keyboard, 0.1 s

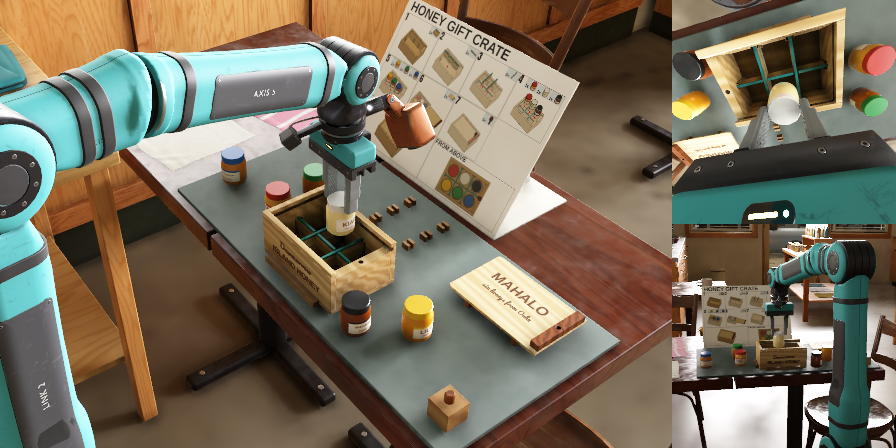R 13 796 1048, -1 100 -1, -60 0 80, 42. Camera 934, 0 63 78, 100 -1 0

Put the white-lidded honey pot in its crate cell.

> f11 x10
